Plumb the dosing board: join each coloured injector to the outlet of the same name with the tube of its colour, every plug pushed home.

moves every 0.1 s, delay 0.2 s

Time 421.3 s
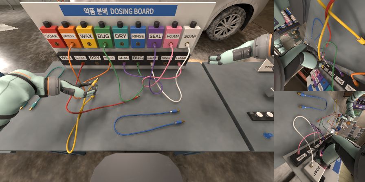C554 R579566332501560580405526482000t515532590i516548592m505537562e632527238 L453584318537537585418469549006t514465603i515446592m503447606e377588242 E500545

L473439500514492495500e496492498
L473440494512492496500
L474443488509492497500
L474446484507491498500
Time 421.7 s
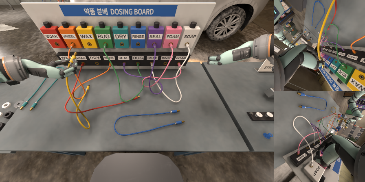C554 R579566332501560580405526482000t515532590i516548592m505537562e632527238 L442557321528515595411468532006t514465603i515446592m503447606e375583241 E500545

L472448486505491498500
L469450491504492499500
L466449496504492499500
L463449500504492499500
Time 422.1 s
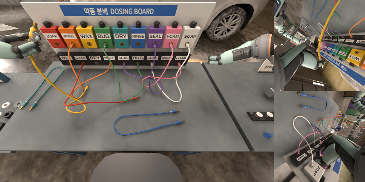C554 R579566332501560580405526482000t515532590i516548592m505537562e632527238 L430534316517504599407468517006t514465603i515446592m503447606e370573237 E500545

L461451502504492500500
L459456504502492500500
L459477510498491500500
L463504515494491500500
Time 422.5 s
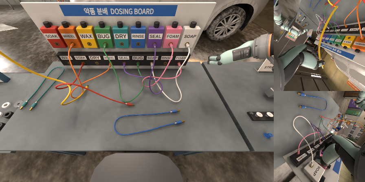C554 R579566332501560580405527482000t515532590i516548592m505537562e632527238 L414512316505499600405468505006t514465603i515446592m503447606e368560237 E500545

L477531518490493500500
L491550519487495499500
L498557517486497499500
L499558516487498499500
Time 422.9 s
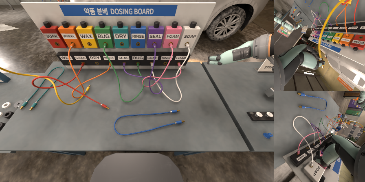C554 R579566332501560580405527482000t515532590i516548592m505537562e632527239 L398513322494508600405468497006t514465603i515446592m503447606e368556236 E500545

L500558516488499499500
L500558516489500499500
L500558516490500499500
L500558516490500499500
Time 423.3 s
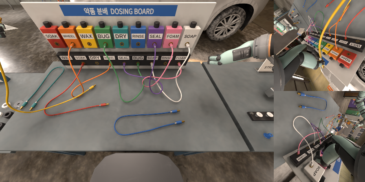C554 R579566332501560580405527482000t515532590i516548592m505537562e632527238 L398536329491525596405469499006t514465603i515446592m503447606e368564235 E500545

L500558516490500500500
L500557516491500500500
L500557516491500499500
L500556517491500499500
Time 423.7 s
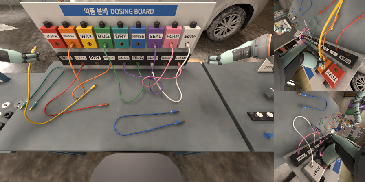C554 R579566332501560580405527482000t515532590i516548592m505537562e632527238 L397567338492541591404471505006t514465603i515446592m503447606e370572237 E500545

L500556521493500500500
L500552524496500500500
L500539529498499500500
L500524532
